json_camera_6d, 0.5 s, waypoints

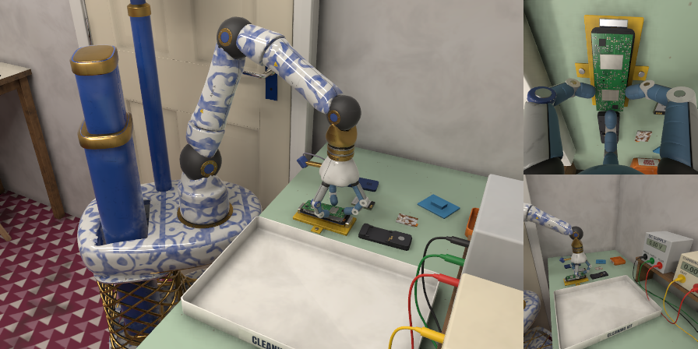R 178 89 1128, 2 88 48, 83 -28 48, 43, tips 0 -32 133, 26 16 133, -22 13 131. Base. Camera 698, -1 -85 -52
{"arm": {"position": [0.178, 0.089, 1.128], "rotation": [-0.550, -0.394, 0.736, 0.835, -0.278, 0.476], "gripper": 0.043, "thumb": [0.000, -0.032, 0.133], "index": [0.026, 0.016, 0.133], "middle": [-0.022, 0.013, 0.131]}, "base": [0.000, 0.000, 0.000]}

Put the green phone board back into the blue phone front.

{"arm": {"position": [0.178, 0.097, 1.132], "rotation": [-0.543, -0.406, 0.735, 0.839, -0.289, 0.461], "gripper": 0.028, "thumb": [0.000, -0.029, 0.132], "index": [0.023, 0.012, 0.131], "middle": [-0.023, 0.013, 0.131]}, "base": [0.000, 0.000, 0.000]}
